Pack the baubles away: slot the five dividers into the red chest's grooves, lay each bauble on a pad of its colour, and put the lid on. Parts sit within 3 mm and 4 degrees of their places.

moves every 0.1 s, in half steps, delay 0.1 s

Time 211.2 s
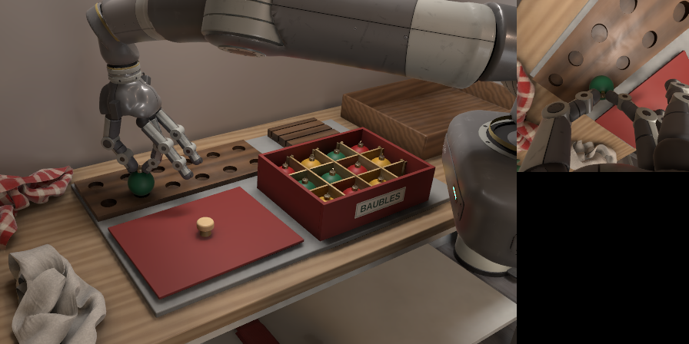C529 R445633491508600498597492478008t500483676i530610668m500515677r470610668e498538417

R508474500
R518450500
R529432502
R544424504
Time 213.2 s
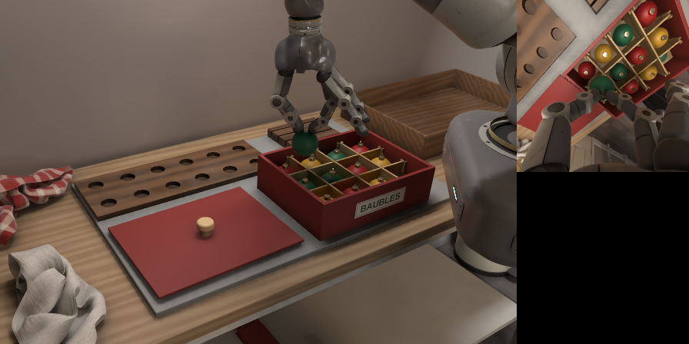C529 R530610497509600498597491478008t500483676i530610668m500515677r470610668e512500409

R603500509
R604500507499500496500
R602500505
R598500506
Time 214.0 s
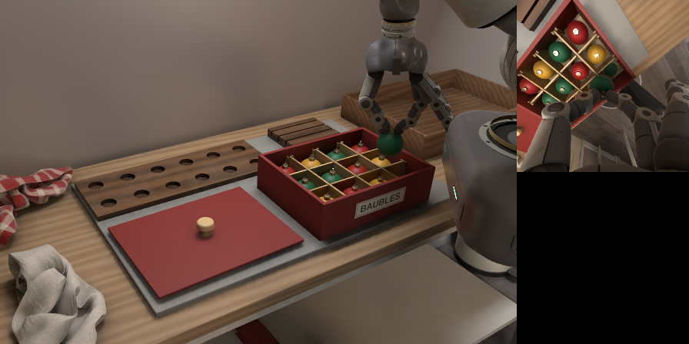C529 R572611500510599498597490478008t500483676i530610668m500515677r470610668e521490429

R540520503
R527518502
R516512500
hold
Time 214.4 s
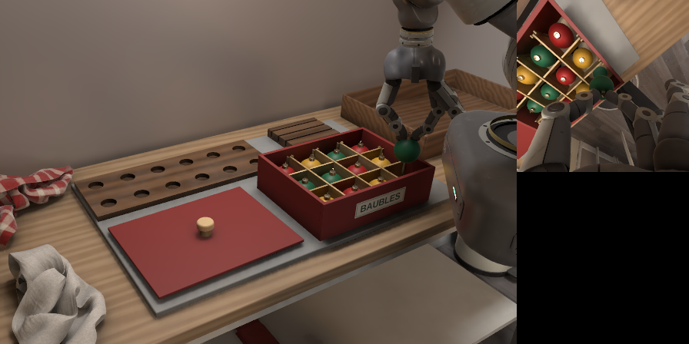C529 R580615500510599497597490478008t500483676i530610668m500515677r470610668e523490437

R502502500
hold
hold
R500514500
R500534500
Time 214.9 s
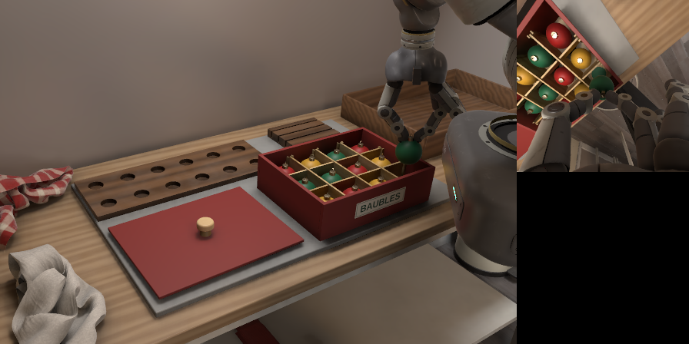C529 R581615500510599498597489478008t500483676i530610668m500515677r470610668e523490438

R500552500
R500562500
R500560500
R500550500
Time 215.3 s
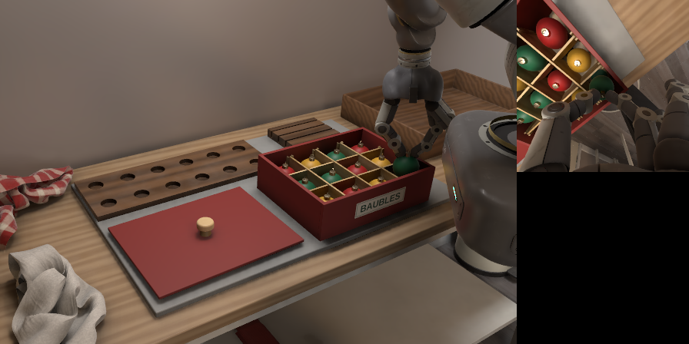C529 R581626500511599497597489478008t500483676i530610668m500515677r470610668e521496445

R500532498
R500518498
R500508500
hold
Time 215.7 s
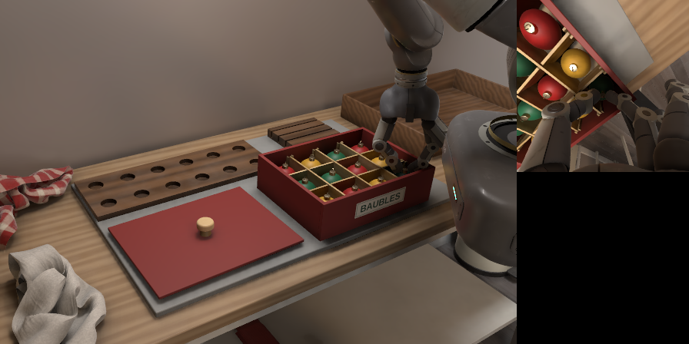C529 R581634500511599497597489478008t500483676i530610668m500515677r470610668e520501450

R500502500
hold
R500500500
hold
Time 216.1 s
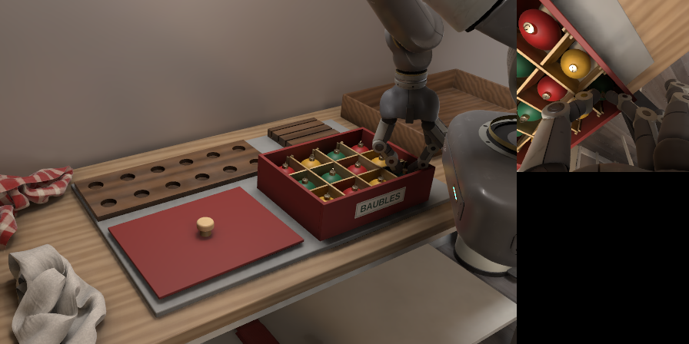C529 R581634500510599498597489478008t500483676i530610668m500515677r470610668e520501450

hold
hold
Rm500496499r500499500
Rt500501500m500498500
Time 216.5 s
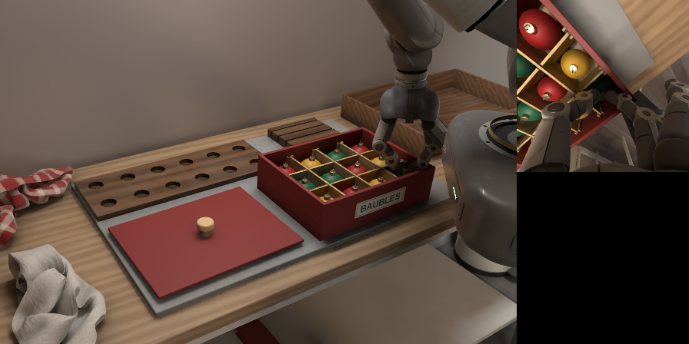C529 R581634500510599498597489478008t500483676i530610668m500515677r470610668e520501450

Rt500499500m500501500r500501500
R500498498r500501500
R500494498
R500486500
